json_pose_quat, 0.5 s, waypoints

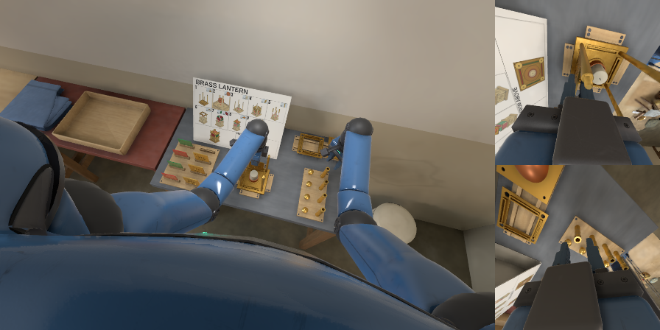R 576 -214 143, 0 0 -100, -71 -71 0, 34. L 527 97 95, 0 0 -100, -100 0 0, 12. Base. Camera 91 16 940, 43 12 -89, 26 -97 0
{"right": {"position": [0.576, -0.214, 0.143], "rotation": [0.000, 0.924, -0.382, -0.001], "gripper": 0.034}, "left": {"position": [0.527, 0.097, 0.095], "rotation": [0.001, 0.708, -0.707, 0.001], "gripper": 0.012}, "base": [0.000, 0.000, 0.000]}

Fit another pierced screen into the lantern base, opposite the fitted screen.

{"left": {"position": [0.522, 0.104, 0.195], "rotation": [0.000, 0.708, -0.707, 0.000]}}
